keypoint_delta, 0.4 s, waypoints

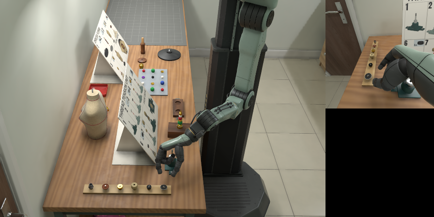R 34 1099 1026, -16 79 -59, -97 0 26, 20, tips 20 29 148, 20 84 150, 8 53 89, -13 48 79. Base. Camera 1163, 1 61 80, 100 -2 0

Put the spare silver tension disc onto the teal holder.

R490518462504499499496499501t500500500i499499500m500500500r500500500 B500500500
